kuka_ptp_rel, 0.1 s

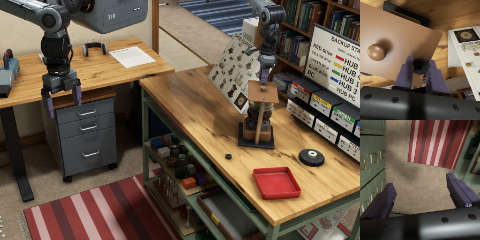R joints 16 110 -20 130 -75 12 125, 299 -463 394, 0 0 -100, 0 100 0, 94. L joints 89 53 -104 81 -75 2 161, 522 404 262, -1 0 -100, -68 73 0, 26. Torso joints 673. Base. Camera 1325 -1101 1099, -54 64 -54, 75 66 3

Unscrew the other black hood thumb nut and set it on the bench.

R: PTP_REL {A1 -0.04, A2 -0.09, A3 -0.35, A4 -0.06, A5 0.20, A6 -0.31, A7 -0.10}
L: PTP_REL {A1 2.89, A2 0.11, A3 -2.71, A4 1.98, A5 0.26, A6 1.28, A7 -0.72}
L: GRIP(0.2)
SET_torso({t1 2.3})
